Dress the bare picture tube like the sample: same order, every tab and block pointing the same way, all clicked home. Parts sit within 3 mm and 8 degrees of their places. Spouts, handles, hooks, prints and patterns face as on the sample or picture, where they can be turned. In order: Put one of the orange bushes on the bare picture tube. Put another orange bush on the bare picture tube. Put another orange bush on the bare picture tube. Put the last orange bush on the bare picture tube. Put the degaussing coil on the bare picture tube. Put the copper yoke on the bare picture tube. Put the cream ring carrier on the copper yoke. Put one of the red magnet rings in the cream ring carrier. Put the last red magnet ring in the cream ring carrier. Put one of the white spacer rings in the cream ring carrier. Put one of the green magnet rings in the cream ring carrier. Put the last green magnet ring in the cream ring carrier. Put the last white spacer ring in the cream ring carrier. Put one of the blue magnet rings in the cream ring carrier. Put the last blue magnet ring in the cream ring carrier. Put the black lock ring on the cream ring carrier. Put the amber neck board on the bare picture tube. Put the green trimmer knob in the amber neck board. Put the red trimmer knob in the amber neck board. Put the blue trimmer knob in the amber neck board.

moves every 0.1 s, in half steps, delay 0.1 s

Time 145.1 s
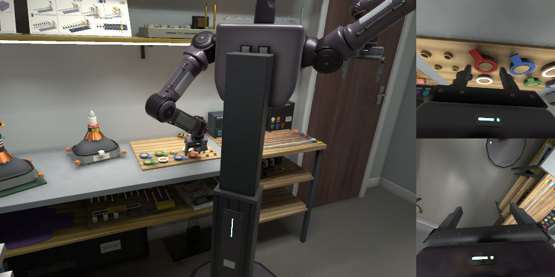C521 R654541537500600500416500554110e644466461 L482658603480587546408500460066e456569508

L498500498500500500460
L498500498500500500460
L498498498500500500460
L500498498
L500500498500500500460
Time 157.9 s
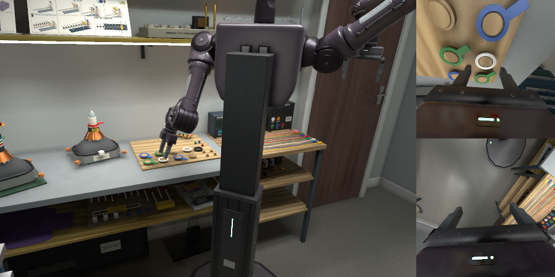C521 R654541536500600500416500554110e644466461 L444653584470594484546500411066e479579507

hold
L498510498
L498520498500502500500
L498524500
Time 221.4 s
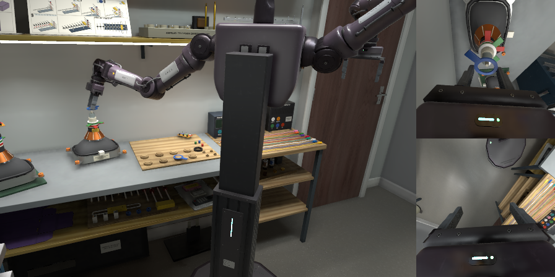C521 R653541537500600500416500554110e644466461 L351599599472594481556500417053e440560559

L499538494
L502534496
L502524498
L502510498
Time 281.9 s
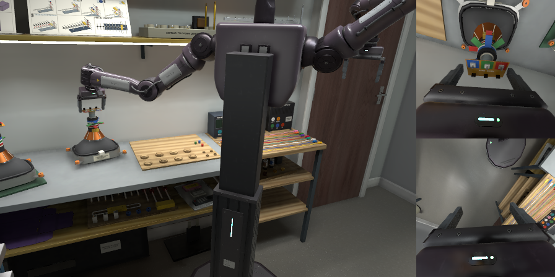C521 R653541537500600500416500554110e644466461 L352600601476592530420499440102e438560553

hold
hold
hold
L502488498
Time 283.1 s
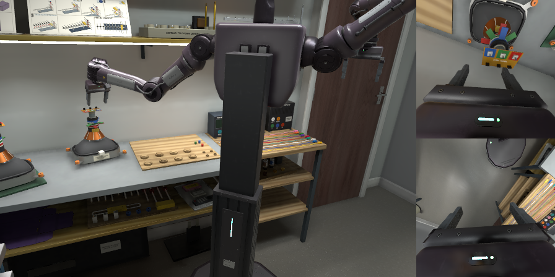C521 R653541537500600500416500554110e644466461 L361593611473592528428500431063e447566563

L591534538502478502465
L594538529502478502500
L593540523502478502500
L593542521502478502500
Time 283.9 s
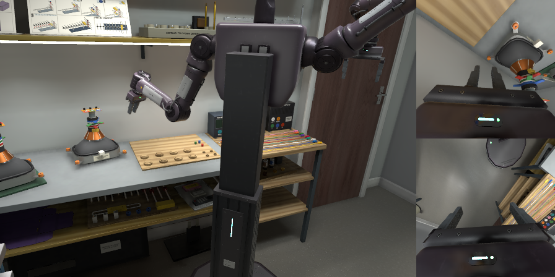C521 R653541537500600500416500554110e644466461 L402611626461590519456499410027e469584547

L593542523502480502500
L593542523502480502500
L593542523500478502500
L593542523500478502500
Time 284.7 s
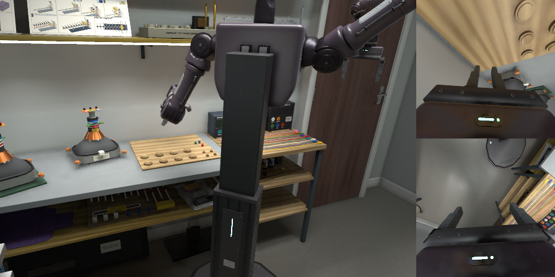C521 R653541537500600500416500554110e644466461 L444630638454588505488500401027e463582547

L594540525500478502500
L595540523500478502500
L595540523500480502500
L591540521500480502500
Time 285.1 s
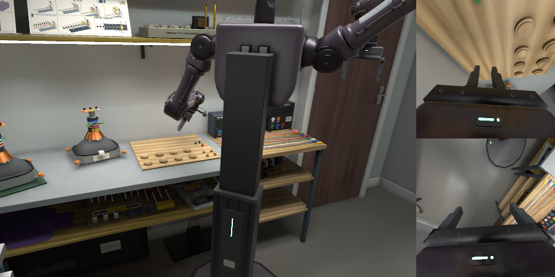C521 R653541537500600500416500554110e644466461 L465639644451587497506500400027e469582561

L583538520500482500500
L566540516500486500500
L550542510502488500500
L527534505
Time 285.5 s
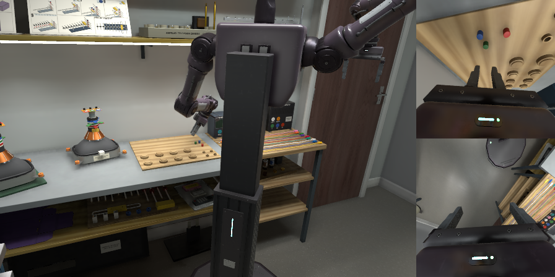C521 R654541537500600500416500554110e644466461 L482648648451586490519499402027e479581572

L510524501500498500500
L502512498
hold
hold
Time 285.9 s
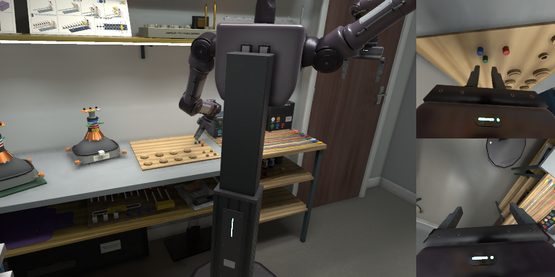C521 R653541536500600500416500554110e644466461 L484653649451586489521500402027e481581573

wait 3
L498500498
L496500498
hold
hold
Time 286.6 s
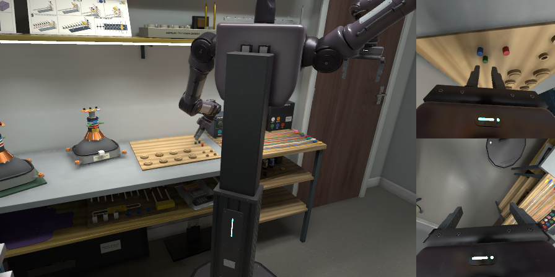C521 R654541537500600500416500554110e644466461 L484653649451586489521500402027e481581573

hold
L498506500
L496514500
L498524500
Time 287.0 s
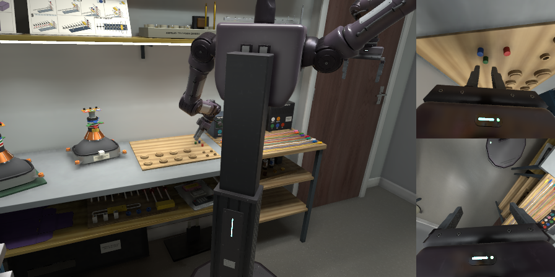C521 R654541537500600500416500554110e644466461 L484655649451586489521500402027e481580574

L498532500502502498500
L498528500
L498518498500500500500
hold
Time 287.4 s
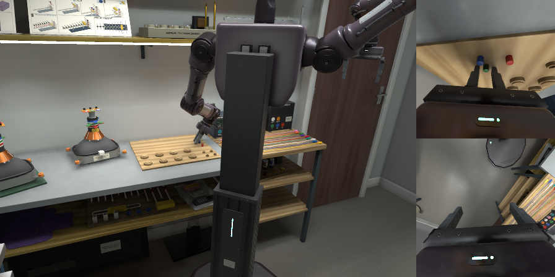C521 R653541537500600500416500554110e644466461 L484661649451587490521500402027e483580575

hold
L498500498500500500473
hold
hold
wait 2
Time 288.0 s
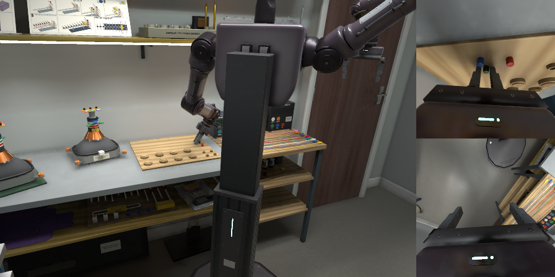C521 R654541537500600500416500554110e644466461 L484661650451587490521500402013e483580575

hold
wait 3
L500490498
L498476498
L494456497
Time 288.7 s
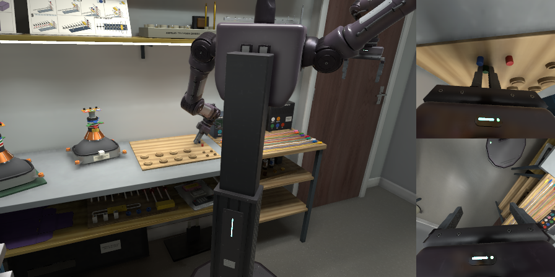C521 R654541537500600500416500554110e644466461 L484659650451587489521500402013e482580574

L487444493
L466444486500502500500
L443450479500506500500
L424452473500508500500
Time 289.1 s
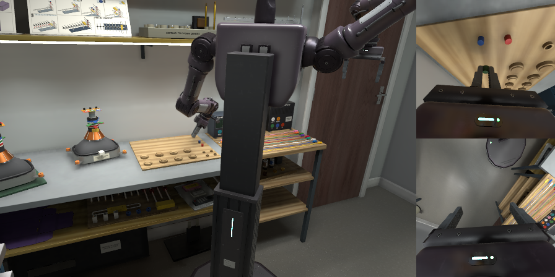C521 R654541537500600500416500554110e644466461 L477647647451587491518500402013e475581567

L414450468500508500500
L409450466500506500500e466502450
L407450467500508500500
L409450466498508500500
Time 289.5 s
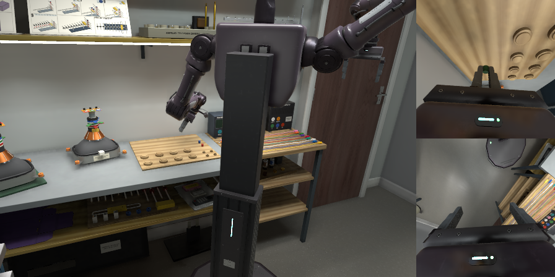C521 R653541536500600500416500554110e644466461 L457636640451587494512500401013e466582555

L409450466498508502500
L409452466500508502500
L409452466500508500500
L411450466500508500500
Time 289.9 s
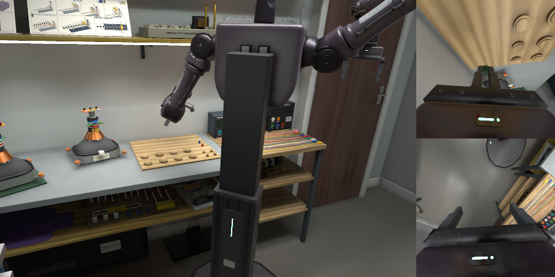C521 R653541537500600500416500554110e644466461 L437625632451587497506500400013e463582544

L411448466500508502500
L409450466500506502500
L410450468500506500500
L411450466500508500500
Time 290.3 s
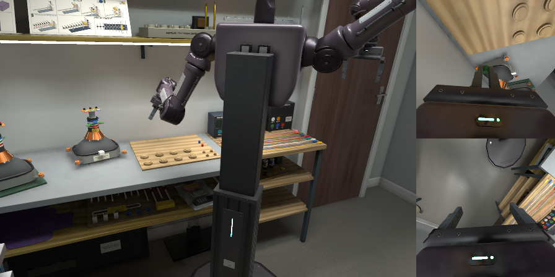C521 R653541537500600500416500554110e644466461 L416614625451587500500500400013e464582540

L411450466500508502500
L409450466500508502500
L409450466500508500500
L409448466500508500500
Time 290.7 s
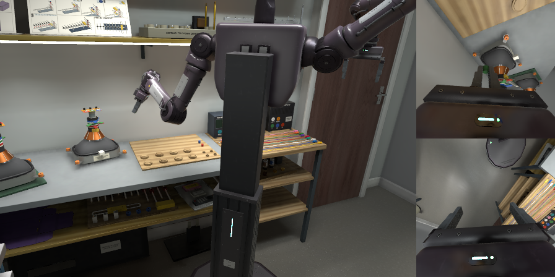C521 R653541537500600500416500554110e644466461 L396603618451587504493500400013e465582543

L412450468500508502500
L416454468500508502500
L419460465498506500500
L421468463500506500500
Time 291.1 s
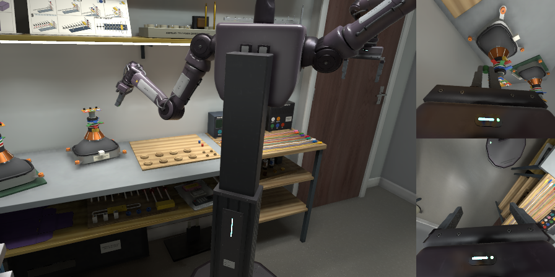C521 R653541537500600500416500554110e644466461 L377593611451587506487500401013e460579549

L423478459500506502500
L426488456500506502500
L433494458500506500500e463476494
L443500460500506500500e467476490
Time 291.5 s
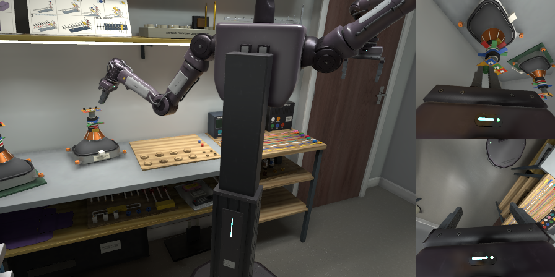C521 R653541537500600500416500554110e644466461 L361590602452587509482500402013e453575550

L452504467500504502500
L469510479500502502500
L488512487
L497506494
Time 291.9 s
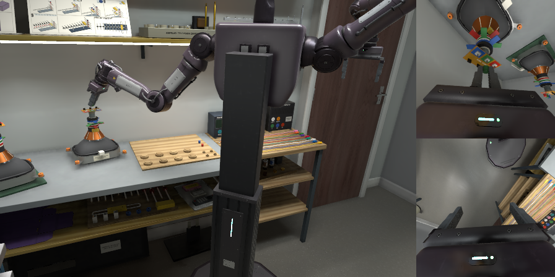C521 R653541537500600500416500554110e644466461 L353593597451587510480500402013e449572547

hold
L502498498
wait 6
L504498496
hold
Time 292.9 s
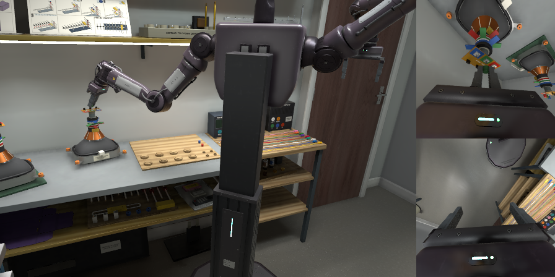C521 R653541537500600500416500554110e644466461 L353593597451587510480500402013e449572547

hold
L502498498
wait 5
L502502498
L502510496500502500500
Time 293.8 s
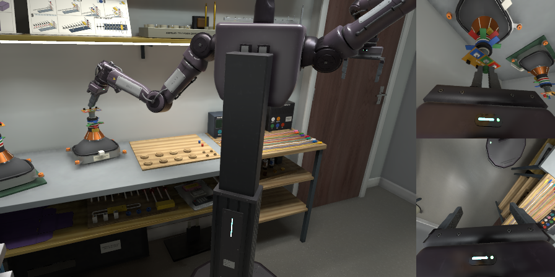C521 R653541537500600500416500554110e644466461 L353593597451587510480500402013e449572546

L502514496
L502512498
L502510498
L502508498
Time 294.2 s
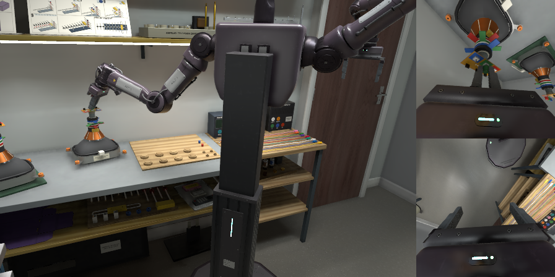C521 R653541537500600500416500554110e644466461 L353597597451587510479500402013e449572545

L502506498
hold
hold
hold
L500514496
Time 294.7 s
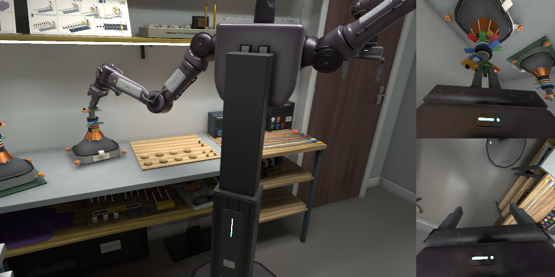C521 R653541536500600500416500554110e644466461 L353597597451586510479500402013e449572545

L500522496
L500528498
L500534498
L500536498
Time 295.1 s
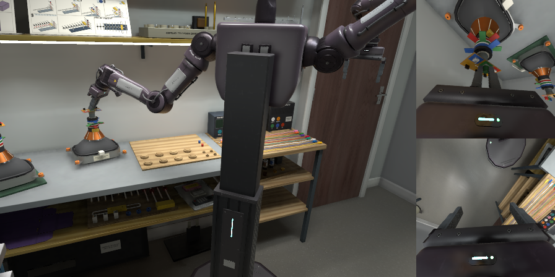C521 R654542536500600501416499554110e645466461 L353597597449585511479500402013e449572543

hold
L500526498
L502516498
L502504498
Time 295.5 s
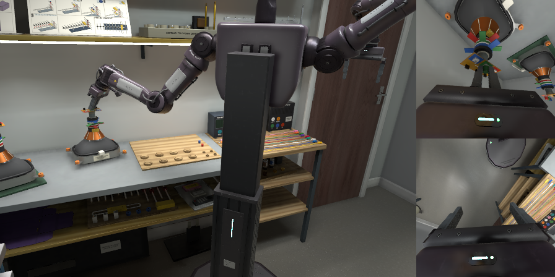C521 R654542536500600501416500554110e645466461 L353597597450586511479500402013e449573544

L502494498
L502492498
hold
hold
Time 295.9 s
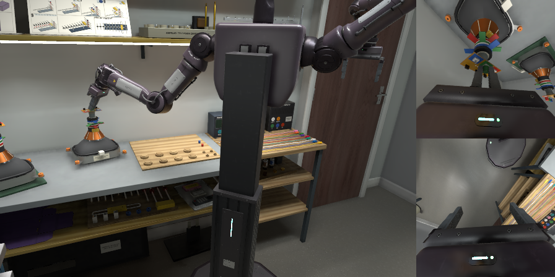C521 R653541537500600500416500554110e644466461 L353597597451587510479500402013e450573545

L502492498502500500510
L502492498502500500509
hold
hold
L504498496
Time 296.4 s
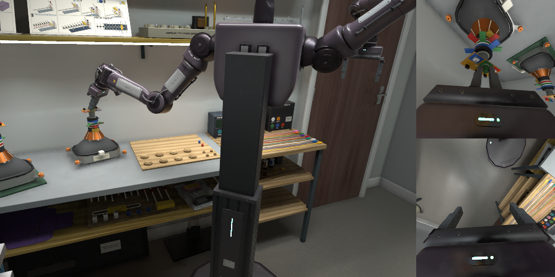C521 R653541537500600500416500554110e644466461 L353596597451587511479500402023e450573546

hold
hold
hold
hold
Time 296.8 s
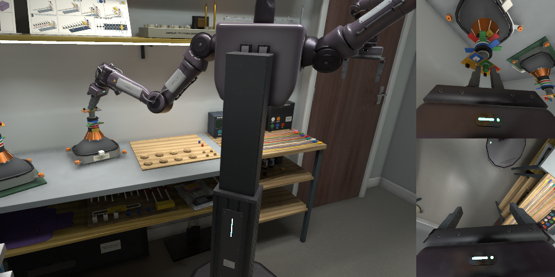C521 R653541537500600500416500554110e644466461 L353596597452587511479500402022e450573546

hold
L502488498
L504478498
L510470501500502500500
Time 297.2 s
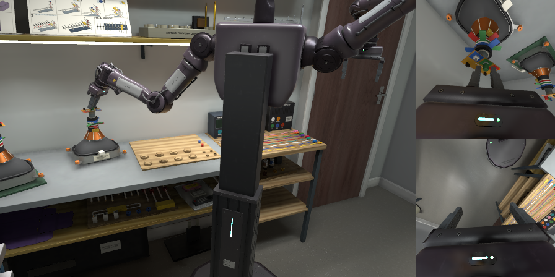C521 R653541537500600500416500554110e644466461 L354594597452587511479500402022e450572547

L519472508500504500505
L538482518500508502500
L561496525500514500500
L580508531500518500500
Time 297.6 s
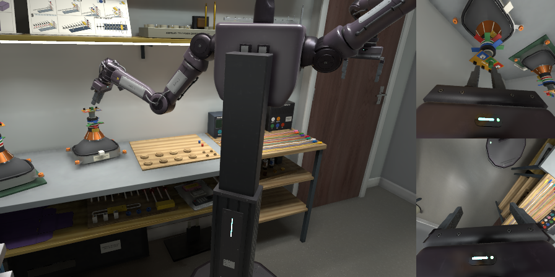C521 R653541537500600500416500554110e644466461 L362590601452587514473500404027e455576551

L593518535500522500500
L599530533500522500500
L596536529500522500500
L596540525500524498500
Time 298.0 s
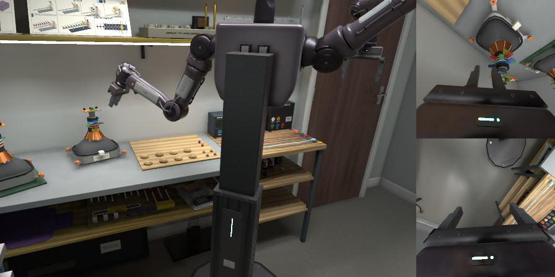C521 R653541537500600500416500554110e644466461 L383596609454586521457500410027e470584551

L594542525500524498500
L594544527500522500500e546518464
L596544527500522500500e535514452
L594544525502522498500e528508444
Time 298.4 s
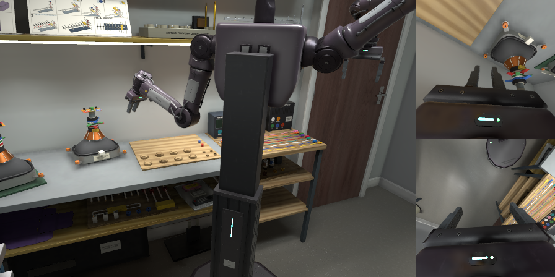C521 R653541537500600500416500554110e644466461 L404606616459587528442499419027e481588543

L594542525502522498500
L594542525500524500500
L594544527500524500500
L594544527500522498500
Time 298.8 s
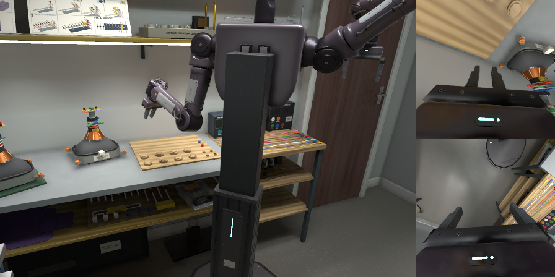C521 R653541536500600500416500554110e644466461 L425616622465587535429499430027e480587527

L594542525500522498500
L594542527502524500500
L594544527502524500500
L594544525500522500500
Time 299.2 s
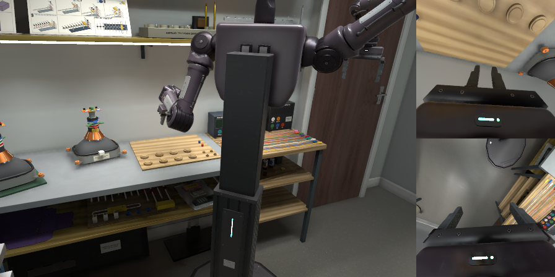C521 R653541537500600500416500554110e644466461 L447625628472587541417500444027e471581518

L596544525500522498500
L596542525500524498500e452482522
L594542525502524500500e454486534
L593544523502522500500e467494542
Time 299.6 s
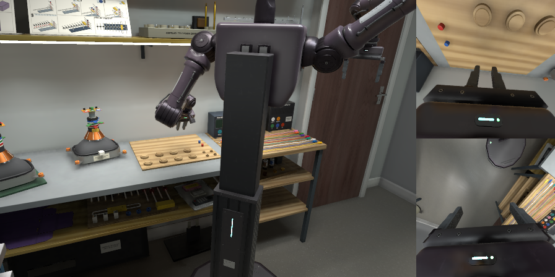C521 R654541537500600500416500554110e644466461 L468635635479587545409500459027e460577523

L595542523500522500500e482502549
L589538522500522500500e494504551
L581538521500520498500e502506548
L566540516500516498500e505508544
